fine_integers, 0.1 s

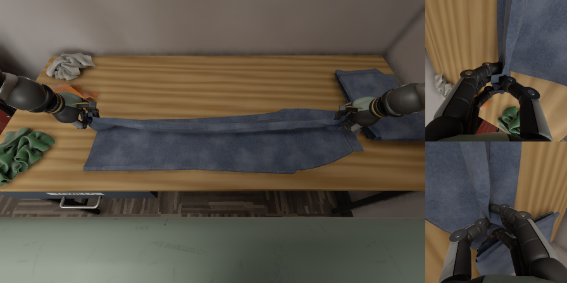R 539 -484 862, 42 1 -91, 91 -1 42, 1, tips 0 -13 142, 23 -4 144, 0 5 148, -23 -11 141. L 528 434 894, 42 0 -91, -91 1 -42, 1, tips 0 11 144, 23 3 144, 0 -8 147, -23 7 141. Base. Head 0 60. Camera 120 0 1428, 49 0 -87, 0 -100 0
53946,-48362,86185,19967,19805,4422,59,0,-1290,14236,2303,-360,14378,0,539,14773,-2303,-1136,14123,52831,43412,89359,-19752,19881,-4366,81,0,1077,14401,2303,301,14376,0,-774,14700,-2303,708,14116,0,0,0,12,10519

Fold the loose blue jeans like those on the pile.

53487,-48570,85466,19870,19730,4466,0,0,1261,12696,2303,-1436,13734,0,-1609,13666,-2303,-1710,13747,51023,43509,88178,-19668,19792,-4493,0,0,-1957,12413,2303,1440,13697,0,1441,13652,-2303,1159,13842,-13,-1,0,10,10516
